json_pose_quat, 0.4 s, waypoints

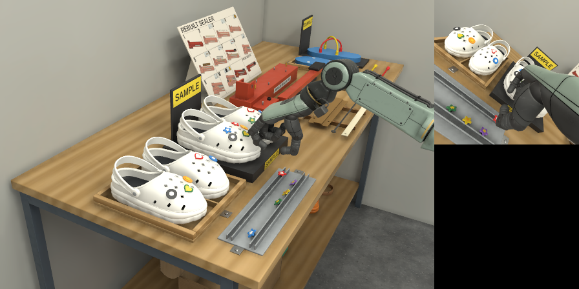R 580 31 67, 5 2 -100, 98 22 5, 21, tips 23 29 129, 22 84 131, 8 53 89, -13 49 79. Base. Camera 76 963 644, 52 -71 -47, -80 -60 2
{"arm": {"position": [0.580, 0.031, 0.067], "rotation": [0.012, 0.626, 0.779, 0.022], "gripper": 0.021, "thumb": [0.023, 0.029, 0.129], "index": [0.022, 0.084, 0.131], "middle": [0.008, 0.053, 0.089], "ring": [-0.013, 0.049, 0.079]}, "base": [0.000, 0.000, 0.000]}

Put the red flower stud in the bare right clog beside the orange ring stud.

{"arm": {"position": [0.560, -0.003, 0.014], "rotation": [0.011, 0.531, 0.847, 0.019], "thumb": [0.022, 0.028, 0.129], "index": [0.022, 0.085, 0.131]}}
